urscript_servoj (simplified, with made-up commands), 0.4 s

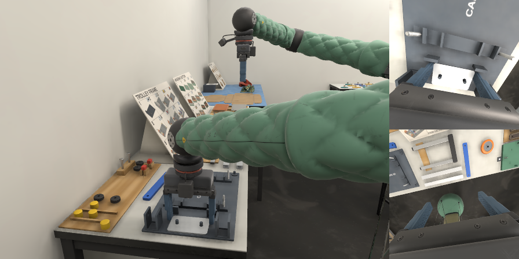R joints 108 53 -91 116 -74 97 -116, 665 -227 1106, 0 0 -100, 0 -100 0, 110. L joints 97 52 -110 103 90 -74 140, 777 299 820, 0 0 -100, -100 1 0, 95. Torso joints 586. Base. Camera 645 860 1218, 19 -94 -29, -98 -19 -3
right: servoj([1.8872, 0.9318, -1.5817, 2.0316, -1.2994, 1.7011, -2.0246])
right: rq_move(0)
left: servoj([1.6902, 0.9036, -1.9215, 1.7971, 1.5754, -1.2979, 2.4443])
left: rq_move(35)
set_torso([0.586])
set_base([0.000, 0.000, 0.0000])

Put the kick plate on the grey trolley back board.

left: servoj([1.6892, 0.9033, -1.9214, 1.7962, 1.5759, -1.2977, 2.4436])
left: rq_move(0)
set_base([0.000, 0.000, -0.0001])
